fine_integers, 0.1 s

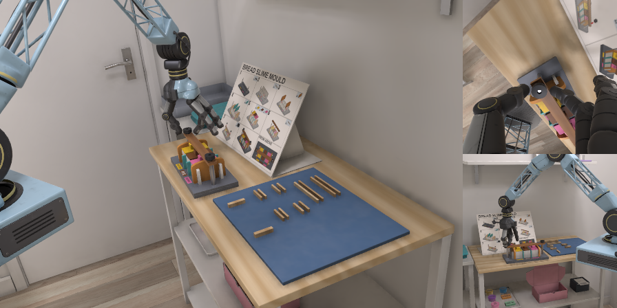R 766 101 120, 0 0 -100, 38 -92 0, 39, tips 0 -32 176, 30 107 171, 0 30 178, -30 104 172. Camera -215 -858 633, 71 57 -42, 58 -81 -11
76622,10057,11991,30773,6155,60,3905,0,-3232,17576,3034,10657,17059,0,3003,17777,-3035,10424,17182

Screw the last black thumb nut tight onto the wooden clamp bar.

76635,10072,13372,30776,6162,59,4235,0,-3532,17576,3034,12056,16058,0,3203,17777,-3034,12024,16082
